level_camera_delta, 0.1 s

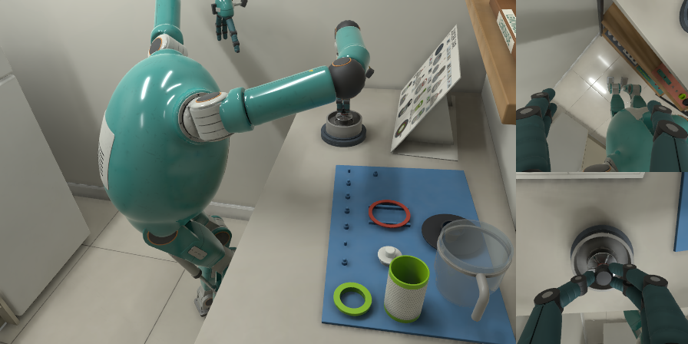R 219 656 1189, 0 100 -1, -29 -1 -96, 18, tips 0 -17 144, 12 17 146, -12 18 146. L -147 489 1407, 0 100 0, 40 0 -92, 126, tips 0 75 145, 12 -74 147, -12 -74 147. Base. Camera 767, -6 60 80, 100 9 0

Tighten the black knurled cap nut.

R500500500500500500484t500528484i500477490m500476490 L500500500 B500500500
